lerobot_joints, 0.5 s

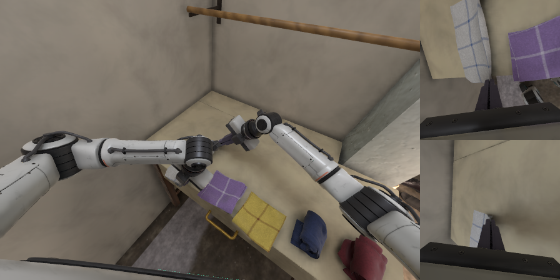R joints 47 16 -51 71 59 -59 -114, 605 2 821, 31 53 -79, -41 -67 -62, 2. L joints 63 24 -88 108 51 -104 51, 405 128 822, 17 29 -94, -48 -81 -33, 2. Torso joints 388. Base. Head 6 49. Camera 148 8 1355, 66 7 -75, 10 -100 0
{"right_j1.pos": 47.2, "right_j2.pos": 15.9, "right_j3.pos": -51.5, "right_j4.pos": 70.5, "right_j5.pos": 58.9, "right_j6.pos": -59.0, "right_j7.pos": -114.5, "right_grip.pos": 2, "left_j1.pos": 62.6, "left_j2.pos": 24.2, "left_j3.pos": -87.6, "left_j4.pos": 108.0, "left_j5.pos": 51.3, "left_j6.pos": -104.5, "left_j7.pos": 51.2, "left_grip.pos": 2, "t1.pos": 388.2, "forward.pos": 0.0, "left.pos": 0.0, "turn_left.pos": 0.0, "pan.pos": 5.7, "tilt.pos": 48.7}

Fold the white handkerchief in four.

{"right_j1.pos": 43.5, "right_j2.pos": 19.3, "right_j3.pos": -50.8, "right_j4.pos": 73.5, "right_j5.pos": 59.7, "right_j6.pos": -56.6, "right_j7.pos": -116.3, "right_grip.pos": 0, "left_j1.pos": 62.0, "left_j2.pos": 19.2, "left_j3.pos": -91.6, "left_j4.pos": 105.3, "left_j5.pos": 49.5, "left_j6.pos": -104.7, "left_j7.pos": 55.3, "left_grip.pos": 4, "t1.pos": 389.1, "forward.pos": 0.0, "left.pos": -0.1, "turn_left.pos": 0.0, "pan.pos": 5.7, "tilt.pos": 48.7}
